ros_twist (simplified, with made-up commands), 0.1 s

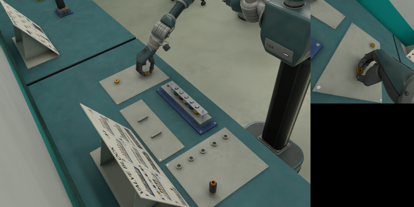R 465 -447 819, 0 0 -100, 99 -17 0, 20, tips 15 29 124, 24 65 125, 6 63 125, -10 40 65, -21 39 59. Base. Camera 957 577 1733, -31 -63 -71, -84 54 -11

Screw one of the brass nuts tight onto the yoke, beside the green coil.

twist: {linear: {x: 0.000, y: 0.000, z: 0.000}, angular: {x: 0.00, y: 0.00, z: 0.00}}
gripper: {position: 0.004}
thumb: {thumb_x: 0.000, thumb_y: 0.000, thumb_z: 0.000}
index: {index_x: 0.000, index_y: 0.000, index_z: 0.000}
middle: {middle_x: 0.000, middle_y: 0.000, middle_z: 0.000}
ring: {ring_x: 0.000, ring_y: 0.000, ring_z: 0.000}
little: {little_x: 0.001, little_y: 0.000, little_z: -0.012}
cmd_vel: {linear: {x: 0.000, y: 0.000}, angular: {z: 0.00}}
